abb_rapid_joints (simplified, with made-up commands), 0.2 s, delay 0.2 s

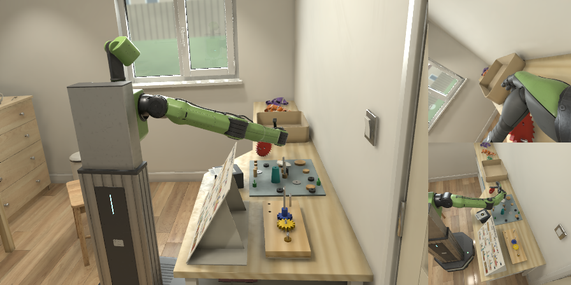R joints -16 74 56 46 163, 474 -593 148, 64 76 -15, 74 -65 -16, 96, tips 15 -19 120, 21 113 120, 4 113 122, -13 114 118. Torso joints 622. Base. Camera -1391 -736 737, 92 21 -32, 20 -98 -6
MoveAbsJ [-16.4,74.5,56.3,46.4,163.4], v10, fine, tool0;
g_MoveTo 96.0;
Set_thumb [15.0,-18.9,119.5];
Set_index [21.2,112.6,120.0];
Set_middle [3.8,113.2,121.7];
Set_ring [-12.6,114.1,117.9];
Set_torso [621.7];
Set_base [0.0,0.0,0.0];

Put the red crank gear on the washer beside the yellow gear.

MoveAbsJ [-14.8,66.9,58.0,37.1,157.7], v200, fine, tool0;
Set_thumb [15.0,-19.6,118.9];
Set_index [21.2,112.7,120.8];
Set_middle [3.9,113.8,121.4];
